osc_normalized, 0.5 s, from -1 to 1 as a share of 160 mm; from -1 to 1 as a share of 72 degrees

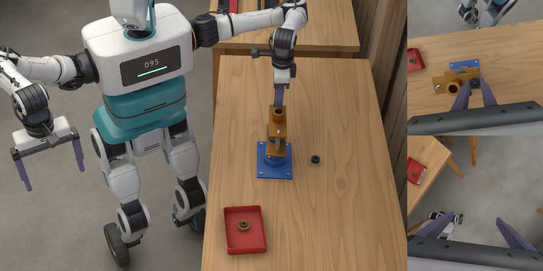R 472 -408 1193, 0 0 -100, 0 -100 0, 128. L 358 347 1032, 0 0 -100, -86 51 0, 29. Camera 1532 -492 2301, -64 31 -70, 45 89 -2

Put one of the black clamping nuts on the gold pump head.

[0.000, 0.000, 0.000, 0.000, 0.000, 0.000, -1.00, 0.001, 0.000, -0.001, 0.000, 0.000, -0.775, 0.71]
